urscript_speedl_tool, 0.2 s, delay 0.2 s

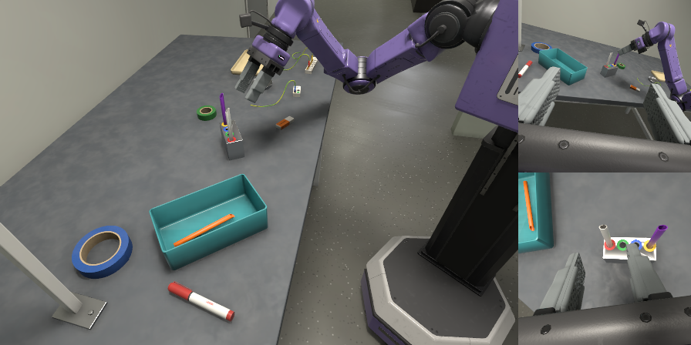R -51 382 688, -56 76 -31, -47 2 88, 48. L 394 243 260, -85 7 52, 50 -15 85, 94. Camera 566, -4 69 72, 100 6 0

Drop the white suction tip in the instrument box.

speedl(in_tool([0.001, 0.000, 0.004, 0.00, 0.00, 0.00]), a=5) # right
rq_move(125) # right
speedl(in_tool([0.000, 0.000, 0.000, 0.00, 0.00, 0.00]), a=5) # left
rq_move(0) # left
